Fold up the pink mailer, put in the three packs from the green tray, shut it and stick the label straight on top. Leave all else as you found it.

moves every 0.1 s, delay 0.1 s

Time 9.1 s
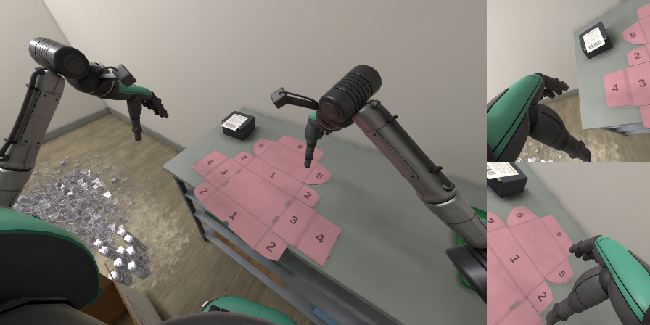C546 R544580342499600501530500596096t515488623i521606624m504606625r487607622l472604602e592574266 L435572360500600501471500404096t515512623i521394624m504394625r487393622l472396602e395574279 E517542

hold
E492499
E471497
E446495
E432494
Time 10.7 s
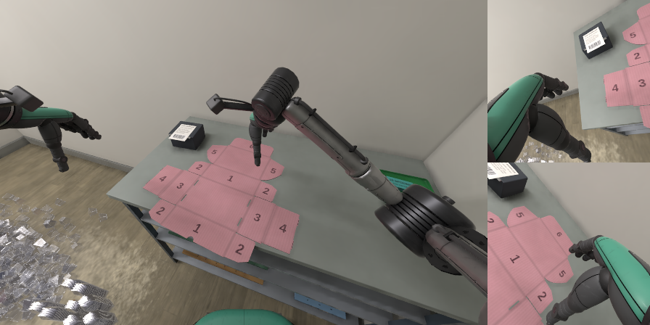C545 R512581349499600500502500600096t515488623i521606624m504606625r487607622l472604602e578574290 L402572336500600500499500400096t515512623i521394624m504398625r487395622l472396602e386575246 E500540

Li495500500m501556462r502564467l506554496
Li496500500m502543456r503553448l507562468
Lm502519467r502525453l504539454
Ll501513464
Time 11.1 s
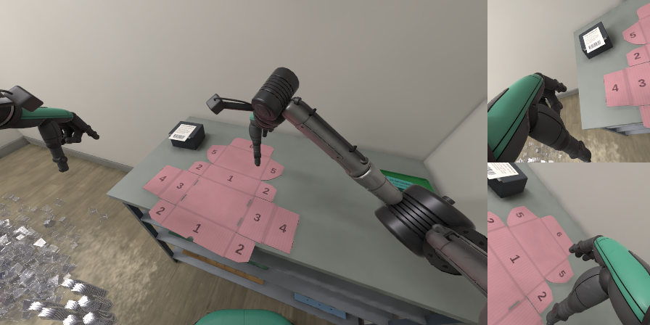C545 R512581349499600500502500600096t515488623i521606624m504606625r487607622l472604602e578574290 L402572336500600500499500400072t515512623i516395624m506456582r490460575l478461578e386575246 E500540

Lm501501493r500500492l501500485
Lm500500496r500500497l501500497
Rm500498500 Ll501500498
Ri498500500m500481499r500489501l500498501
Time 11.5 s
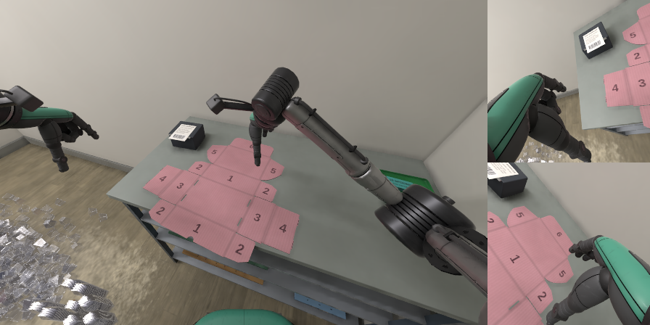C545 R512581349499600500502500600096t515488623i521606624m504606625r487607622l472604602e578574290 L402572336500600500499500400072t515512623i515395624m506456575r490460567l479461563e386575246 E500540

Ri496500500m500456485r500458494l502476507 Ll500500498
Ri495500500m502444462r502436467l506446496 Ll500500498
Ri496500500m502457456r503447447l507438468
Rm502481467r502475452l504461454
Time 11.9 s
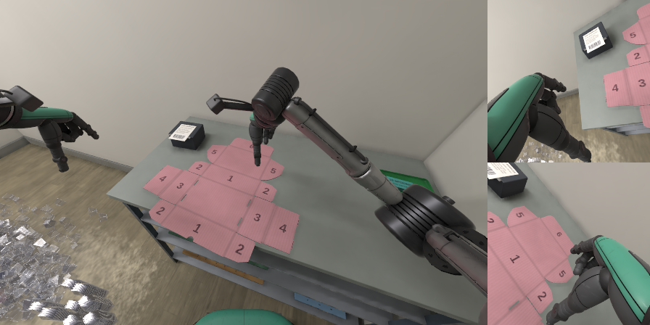C545 R512581349499600500502500600076t515488623i517605624m505554601r488552605l476565606e578574290 L402572336500600500499500400072t515512623i515395624m506456575r490460566l478461561e386575246 E500540

Rm501495486l501487464
Rm500498493l501500483
Ri500497501m500500495r500500498l501500495 Li500503501
R500502495500497500500t500506501i500489501l501500496 L503503500500505500500t500494501i500511501
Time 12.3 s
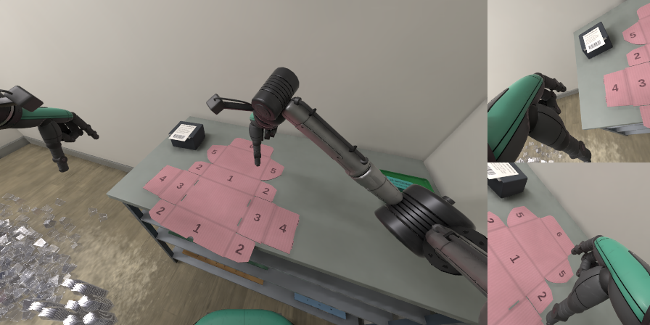C545 R512581349499600500502500600071t515488623i515605624m506543576r490540567l479539562e578574290 L402572336500600500499500400072t515512623i515395624m506456575r490460566l478461560e386575246 E500540

R499507488500493500500t500511502i500484500 L507509499500512499500t500489501i500516499
R498510483501490501500t500512501i500486496 L510513499501518499500t500488501i500514496
R498511481501489501500t500511499i500488488 L511514499501520499500t500489500i500512489
R498511481501489501500t500510494i501488484 L511514499501521499500t500490494i501512484
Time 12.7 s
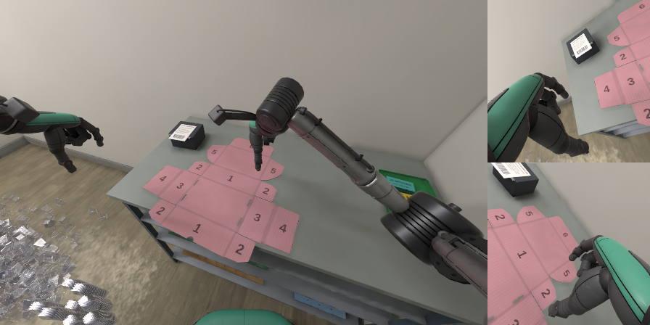C545 R511584344499600501490498599049t515501624i516586621m506544574r490540567l479539560e582577286 L405577336501600501478501402049t515500624i515414620m506456575r490460566l478461560e387577245 E500540

R498511481500488500500t500511487 L511514499501521499500t500488486
R498511482500488500500t500512484i500497493 L511514499501520499500t500488483i500503493
R498511482501488500500t500505491i500499498 L511514499500520499500t500495491i500501499
R498511482501489501500t500505493 L511513499500520499500t500496494
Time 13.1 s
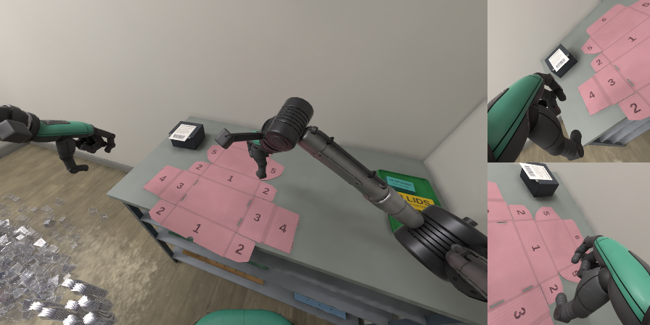C545 R510589336498600502474497596031t516514610i516578608m506544574r490540567l479539560e587580281 L410583336502600501451502413031t516485609i516422608m506456575r490460566l478461560e388579245 E500540

R498511481500489501500t499501501i500497500r500501499 L510513499501520498500t500498500i501504499m500500499r500500499l500500499
R498511481500489501500t500506500i501493498m500500498r500500497l500501498 L511514499501520498500t500499498i500500499
R498510482501489501500t500500499i500499500m500499500r500501500l501500500 L511514499501520499500t500499499
R498510482501489501500t501501497i500502500m500500501r500500501l500500501 L511514499500520499500
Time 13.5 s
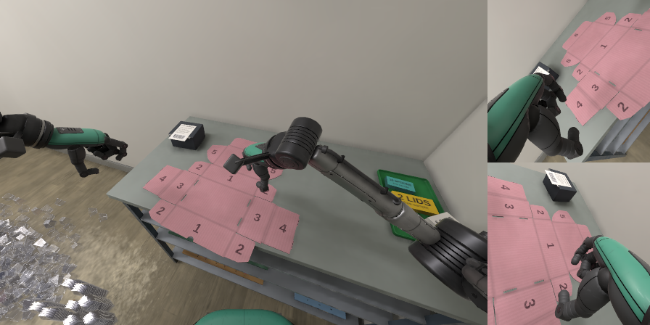C545 R509593330497600503461496592026t515518610i517573607m506544573r490540565l479539558e591582277 L414587336504600501431504427029t516484608i517424607m506456574r490460566l478461560e389580246 E500540

R498511482500488501500 L511514499500520499500r500500501l501500500
R498511482500488500500 L511513500501520499500
R498511481501489500500 L511513499501520499500
R498511481501489501500 L511513499501520499500
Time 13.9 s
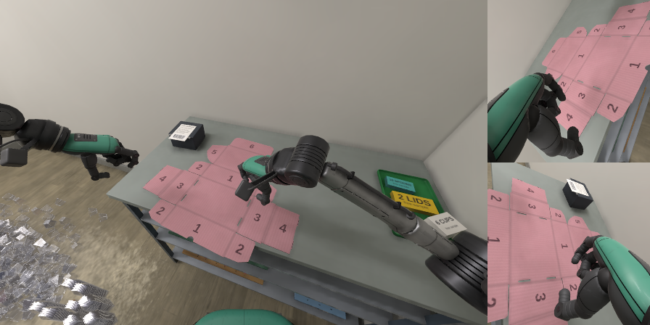C545 R508598322496600504445495583028t516517607i516576607m506544574r490540566l478539560e597583271 L418594335505600501412505452029t516483607i516423607m506456574r490460566l479461560e391580250 E500540

R499511481500489501500 L511514499501520499500
R499511482500489501500 L511514500501520499500
R498511482501489501500 L511514499500520499500
R498511482501488501500 L510513499500520499500
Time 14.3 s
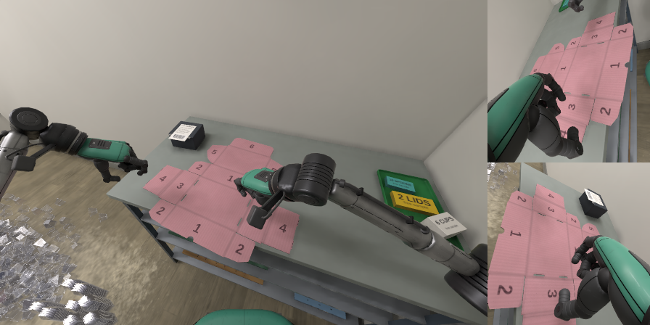C545 R507602314495600504433493574028t516517607i516576607m506544574r490540566l478539560e602583265 L423600335507600500402506479029t516483607i516423607m506456574r490460566l479461560e393581256 E500540

R498510481500488500500 L511513499501520499500
R498511482500489500500 L511513500501520499500e503494514
R498511482501489501500 L511514500501520499500e500491514
R498511482501489501500 L510514499500520499500e499489514
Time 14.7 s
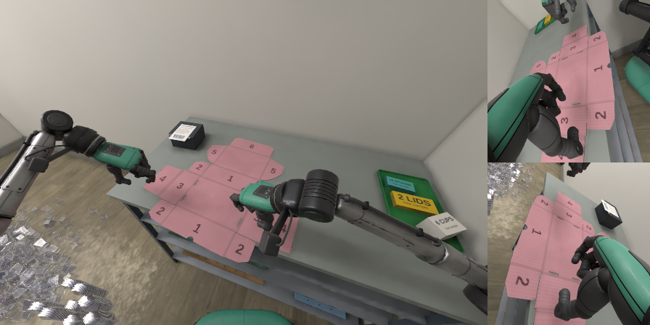C545 R506607307494600505422492562028t516517607i516576607m506544574r490540566l478539560e605583261 L427605335508600499401508507029t516483607i516423607m506456574r490460566l479461560e395579261 E500540

R498511481500489501500 L511514499500520499500e502492515
R499517484500490500500 L509519500501518499500e502493513
R499527487500492500500 L508528500501513499500e504499508
R499539493 L504541499500508500500
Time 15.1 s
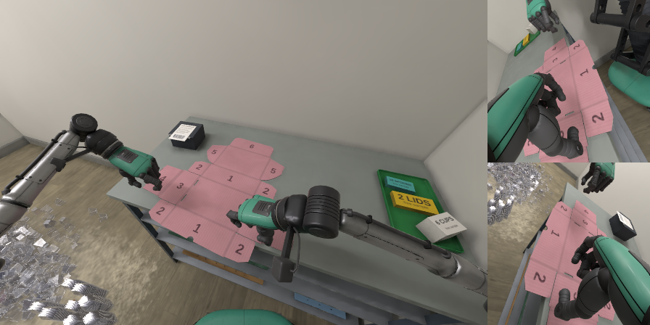C545 R506614301493600504414492551028t516517607i516576607m506544574r490540566l478539560e608582257 L431613334508600497405509531029t516483607i516423607m506456574r490460566l479461560e395577266 E500540

R499549496500498501500 L502550499
R500541499 L500542499
R501522500 L500521499
R500505500 L500504500
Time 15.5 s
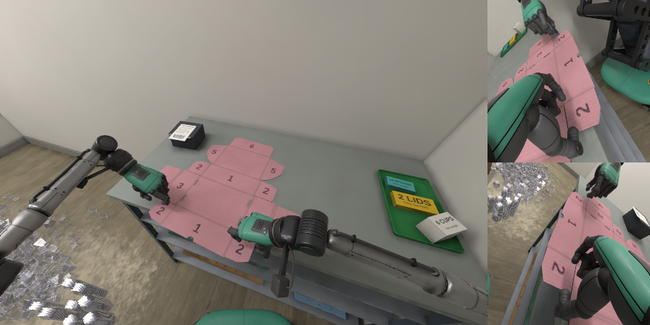C545 R506629300492600504413491549028t516517607i516576607m506544575r490540566l478539560e608585252 L431629334508600496406509534029t516483607i516423607m506456574r490460566l479461560e399580266 E500540

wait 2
R500499500 L500499500
hold
R500498501
L500498501
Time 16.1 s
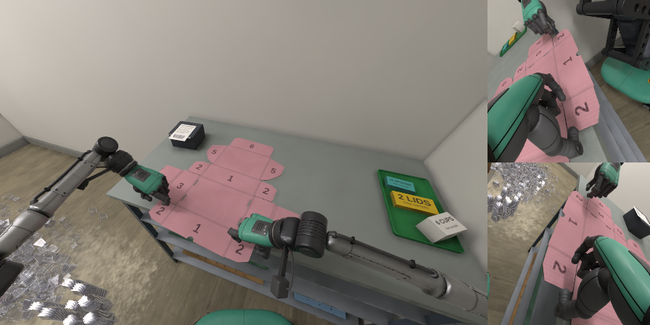C545 R506629300492600504413491549028t516517607i516576607m506544575r490540566l478539560e608585252 L431629334508600497406509533029t516483607i516423607m506456574r490460566l479461560e399580266 E500540

hold
L500499500
hold
hold
R500507501 L498507501
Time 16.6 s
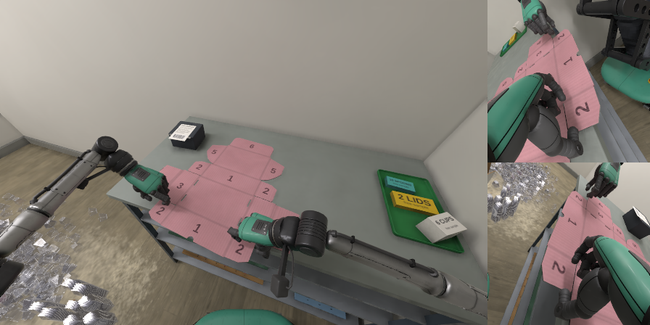C545 R506629300492600504413491549028t516517607i516576607m506544575r490540566l478539560e608585252 L431628334508600497406509533029t516483607i516423607m506456574r490460566l479461560e399580266 E500540

R500513502 L496515501
R501517503 L496520502
R501516503 L496518502
R501511502 L498511501
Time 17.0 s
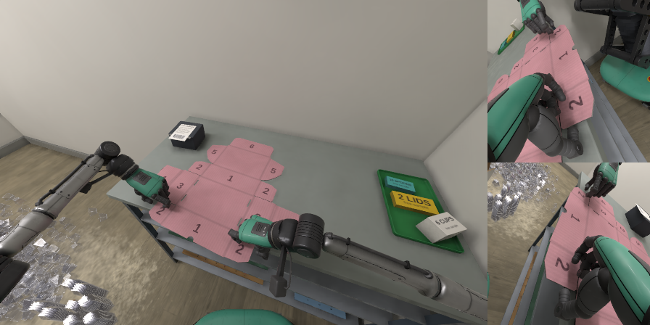C545 R506635301492600504413491549028t516517607i516576607m506544575r490540566l478539560e607586252 L430635335508600497406509533029t516483607i516423607m506456574r490460566l479461560e401581267 E500540

L499504500
Lt500501500
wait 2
Ri499501501
hold
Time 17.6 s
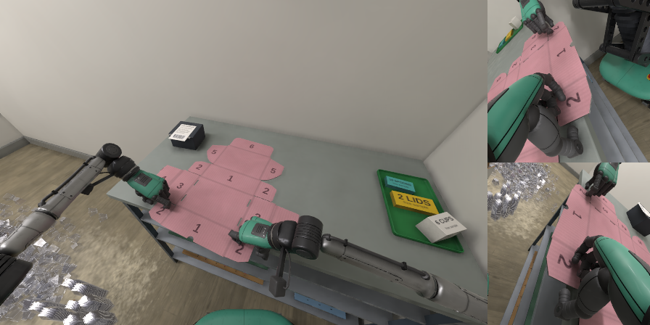C545 R506636302492600504413491549028t516517607i516577607m506544575r490540566l478539560e607586252 L430635336508600497406508533028t516482606i516423607m506456574r490460566l479461560e400581268 E500540

R500501500 Lt501502500
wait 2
R496502502 L503501497t501502501
R493502504 L507500496
R490501505 L509500495
R491501504i499503502 L509500496t500501500
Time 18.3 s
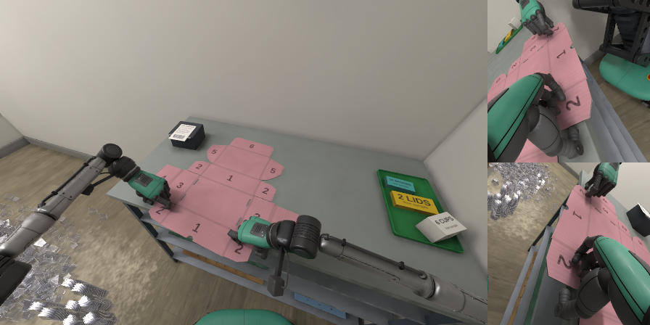C545 R504636302492600504413491549027t516517607i516575607m506544575r490540566l478539560e606587252 L431635335508600497406508534029t516484607i516423607m506456574r490460566l479461560e400582267 E500540

R494501502
R497500501i499504502 L504500498t500499499
R498497501 L503498498t500497499
R498492501 L503494499
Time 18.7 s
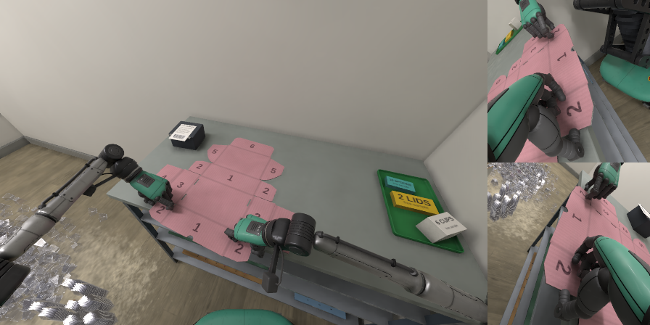C545 R502636303492600504413491549028t516516607i516576607m506544575r490540566l478539560e604588253 L433635334508600497406508533032t516486608i516423607m506456574r490460566l479461560e400582266 E500540

R497488501 L503489499t499496498
R497486501t500503499i500499500m500500499r500500499l501500499 L503487499t499496498
R497489501t500505499i500495499m500500498r500500498l501500498 L503491498t499496498
Rt500506499i501495499m500500497r500500497l501500497 Lt499496498
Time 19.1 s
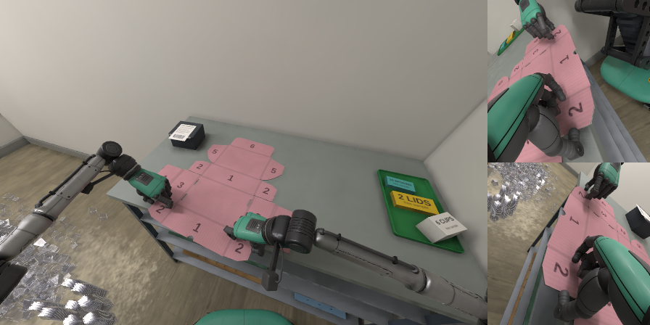C545 R502632303492600504413491549031t516515608i516579609m506544574r490540566l479539560e604588254 L433631334508600497406508533030t516485607i516423607m506456574r490460566l479461560e399581265 E500540

Rt500507498i500495499m500500497r500500497
Rt500501499i500502499m500500502r500500501l500500501
Rt500502499i500503500
R504498504501498500500 L508499497500498499500t500496498
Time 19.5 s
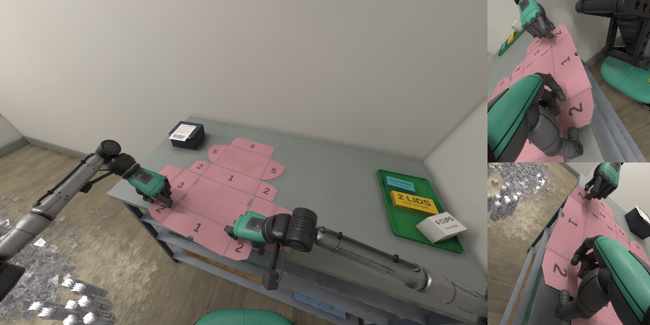C545 R502631303493600504413492549028t516516607i516574608m506544572r490540564l479539557e604588255 L433631334508600497406508533029t516484607i516423607m506456574r490460566l479461560e399581265 E500540

R515499509500495500500l500500501 L517499495500495499500
R526499513500492501500t500503498 L524499492500493500500
R530499515500491501500 L527500489500491500500
R530498515500490501500 L528500487500490500500
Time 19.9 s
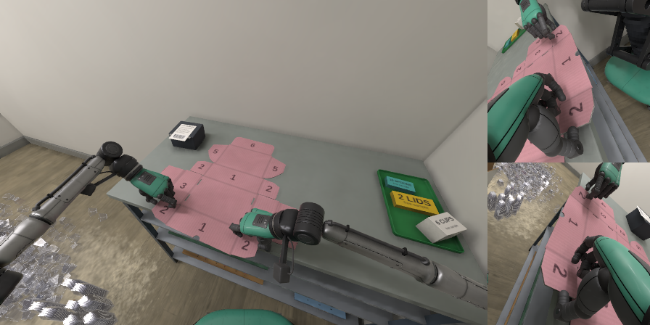C545 R508631305493600503411492544030t516515608i516577608m506544575r490540566l479539559e609583255 L437630332508600498404508528028t516483607i516423607m506456574r490460566l479461560e399583263 E500540

R529498515500490501500t499504498 L528500487500490499500
R529498516500490501500 L529500487500490499500
R529499516500490501500t499504498 L529500488499490499500t499498498
R528499516500489501500t499504497 L531500488499490499500
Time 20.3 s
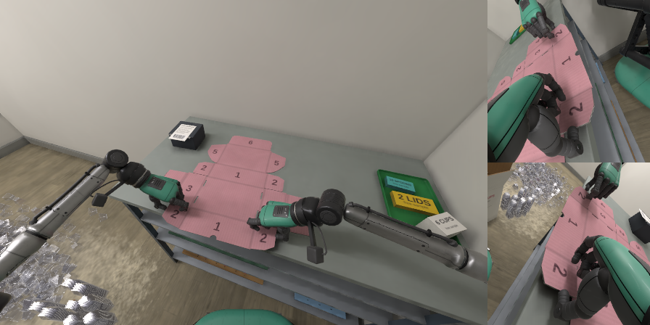C545 R523631312492600502405492530029t517516607i516577608m506544575r490540566l479539559e616573255 L448630328508600499401508513028t516483607i516423607m506456574r490460566l479461560e397586255 E500540

R528499517500489501500 L532500488500489499500
R528499517500489501500 L532500488500489499500e499504487
R527499517500489500500t499503498 L533500488500490499500
R520499514500491500500 L528500490500492499500
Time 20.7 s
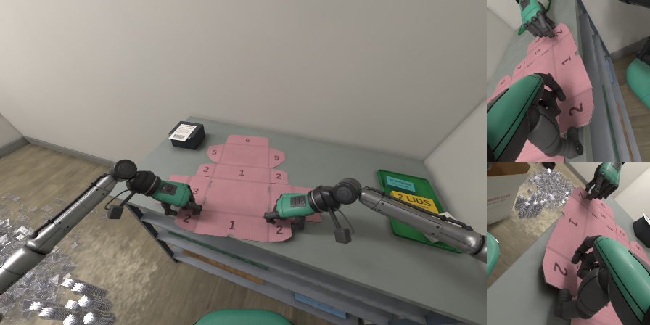C545 R533631317492600501402492518028t516517606i516577608m506544575r490540566l479539559e618570255 L457630324508600500400508500029t516483607i516423607m506456574r490460566l479461560e397587251 E500540

R509499508t499502498 L518500494
Lt500497498
hold
hold
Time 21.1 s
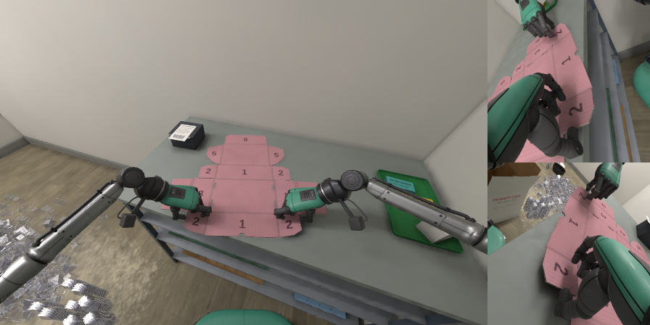C545 R540631321492600500401492510028t516518606i516577608m506544575r490540566l479539559e618570256 L463630322508600501401508493029t516483607i516423607m506456574r490460566l479461560e397588249 E500540

R492493501501501501500 L507493501500501499500t501497498
R488486501501502501500t499501499 L510487503500502499500
R485482501 L513483503
R483484501e497498509 L515485501t499497498
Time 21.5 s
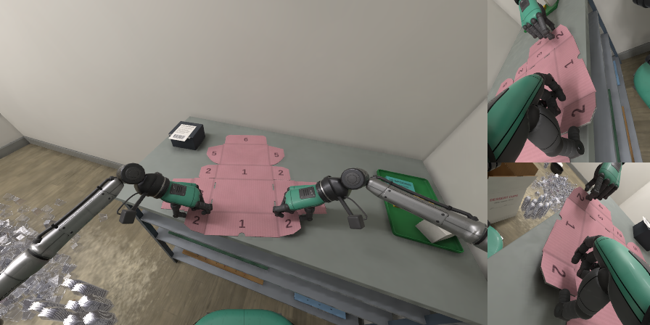C545 R538627321492600502401492512029t516517607i516577608m506544575r490540566l479539559e618569257 L465626323508600501400508494029t518483607i516423607m506456574r490460566l479461560e398588252 E500540

R481487501 L518487500
R479489501 L520489500t498498499
R478492501 L521492500t498499499
R476495501499500501500 L522495500
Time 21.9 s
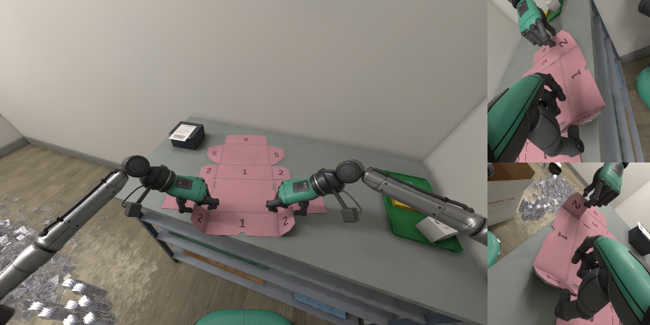C545 R531621322492600502401492512027t515518606i516577608m506544575r490540566l479539559e616569261 L471620323508600501400508494027t517481606i516423607m506456574r490460566l479461560e400588256 E500540

R475498501499500502500 L523498500499501498500t497500500
R475500502500500504500 L524501500499501496500t497501500
R477501502501500509500t501499500 L524504500500500491500t497502500
R478505501502500514500t501498500 L523508499500500486500t499503501
